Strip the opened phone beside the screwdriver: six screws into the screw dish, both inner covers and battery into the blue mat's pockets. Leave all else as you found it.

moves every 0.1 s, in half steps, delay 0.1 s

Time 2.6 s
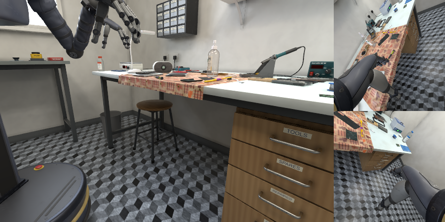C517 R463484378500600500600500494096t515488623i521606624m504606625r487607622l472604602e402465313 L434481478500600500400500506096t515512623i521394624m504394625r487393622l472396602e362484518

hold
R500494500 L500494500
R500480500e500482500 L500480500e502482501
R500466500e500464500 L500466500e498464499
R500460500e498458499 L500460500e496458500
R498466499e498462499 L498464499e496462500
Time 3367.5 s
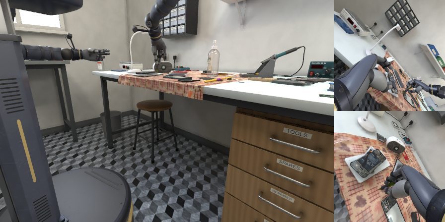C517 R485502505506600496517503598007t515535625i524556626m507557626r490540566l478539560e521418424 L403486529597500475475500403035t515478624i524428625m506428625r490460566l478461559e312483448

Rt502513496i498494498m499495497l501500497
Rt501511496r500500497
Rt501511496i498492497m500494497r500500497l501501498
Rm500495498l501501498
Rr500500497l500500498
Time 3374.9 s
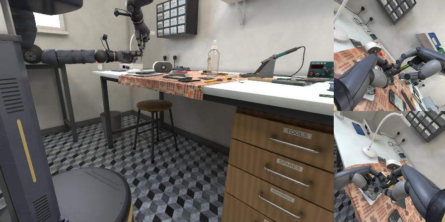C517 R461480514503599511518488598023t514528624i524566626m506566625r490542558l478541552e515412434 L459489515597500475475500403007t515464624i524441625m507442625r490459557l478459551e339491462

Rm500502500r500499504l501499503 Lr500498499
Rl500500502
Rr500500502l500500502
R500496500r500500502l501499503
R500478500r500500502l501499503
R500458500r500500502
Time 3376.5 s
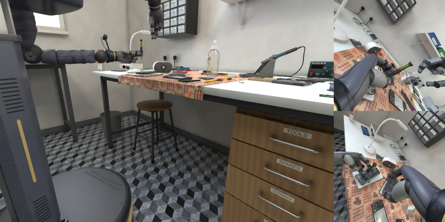C517 R483468499501600508498492600032t515523624i524570626m506570625r490540566l479539559e528401406 L459489515597500474474500403007t515464624i524441625m507442625r490457556l478459551e338491463

R576510449496478500500 L505498492508506510500e516508479
R572508451496478500500 L512498489514510519500e524510477
R575510451496478500500 L514498485518512524500e518504495
R577510447496478500500 L515496484520512525500e516500505
R578510446496478500500 L517498485521512526500e517500506
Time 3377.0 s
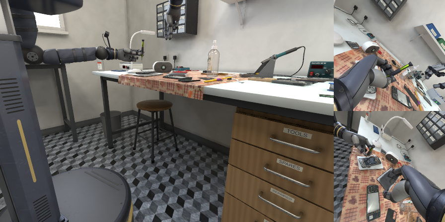C517 R504470484500600505478495597032t515523624i524570626m506570625r490540566l479539559e531402385 L461489512594514468467506406007t515464624i524441625m507442625r490457556l478459551e342492460

R579510444496476500500 L518498483521514526500e521500509
R581510445496476500500 L517496480521514526500e516496520
R579508448496476500500 L516496482523514524500e506492535
R553506463496484500500 L516498482520514525500e509492537
R519502486 L516498482520514525500
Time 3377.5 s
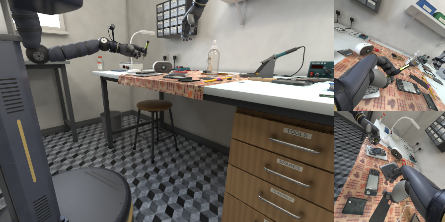C517 R526473469499600501458499591032t515523624i524570626m506570625r490540566l479539559e530407372 L466490507583543463453515413007t515464624i524441625m507442625r490457556l478459551e346491464

R503500499 L516496482521514526500
L517496480521514526500
L520498480520514525500
L520498480520514525500e526484538
L519498479521514526500e522476550
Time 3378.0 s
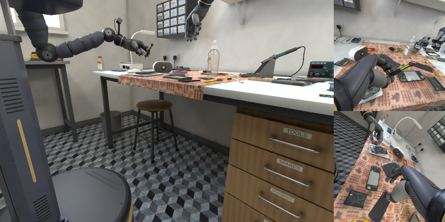C517 R529473467499600500455500589032t515523624i524570626m506570625r490540566l479539559e530407371 L470490501564568464438518423007t515464624i524441625m507442625r490457556l478459551e353489472

L517498480523514524500e526476548
L517498480520514525500
L519498479520514525500e539476539
L521498478521514526500e538466548
L520500480521514526500e542466541
